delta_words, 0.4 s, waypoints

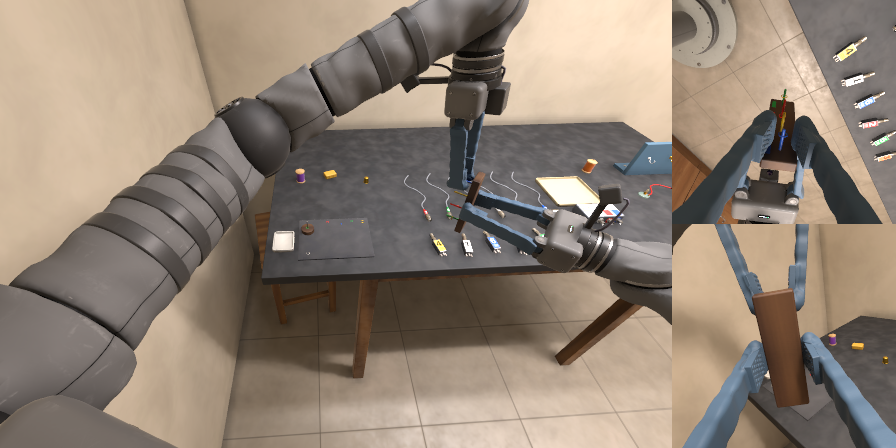R 243 358 419, -81 -1 58, 58 0 81, 32. L 213 311 440, 13 99 -9, 57 0 82, 16. Camera 631, 0 69 72, 100 0 0

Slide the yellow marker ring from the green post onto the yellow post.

R right 0 close 11 L left 5 down 27 away 3
